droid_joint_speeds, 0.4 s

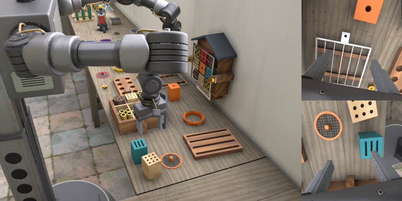R joints 100 31 -121 125 -63 -8 76, 416 -222 935, 1 1 -100, -97 -24 -1, 72. L joints 97 19 -124 65 -64 19 52, 640 262 948, 0 0 -100, -100 -7 0, 74. Torso joints 801. Base. Camera 231 -1013 1585, 19 82 -54, 97 -23 0

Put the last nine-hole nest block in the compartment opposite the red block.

[-0.06, 0.58, -0.10, 0.05, -0.02, -0.15, -0.63, 0.31, -0.01, -0.01, -0.01, -0.02, 0.01, 0.00, -0.01, 0.33, 0.005, 0.000, 0.000, 0.000]
